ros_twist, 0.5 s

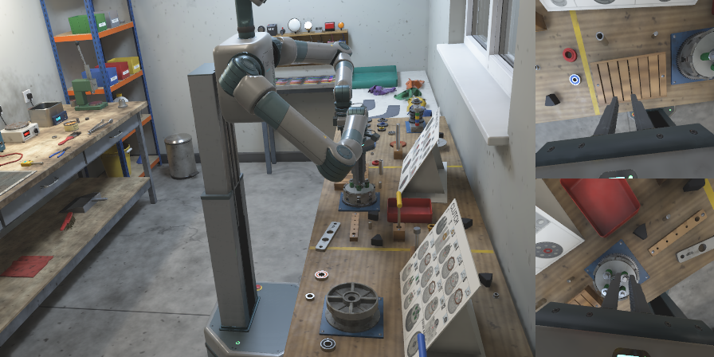R 449 -29 112, 0 -1 -100, -72 -69 1, 19. L 378 244 129, 0 0 -100, 1 -100 0, 29. Base. Camera 543 -1889 953, -22 89 -40, 98 20 -10

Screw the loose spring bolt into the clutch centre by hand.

right_twist: {linear: {x: 0.000, y: 0.001, z: -0.002}, angular: {x: 0.01, y: 0.00, z: 1.87}}
right_gripper: {position: 0.019}
left_twist: {linear: {x: 0.000, y: 0.000, z: 0.000}, angular: {x: 0.00, y: 0.00, z: 0.00}}
left_gripper: {position: 0.029}
cmd_vel: {linear: {x: 0.000, y: 0.000}, angular: {z: 0.000}}
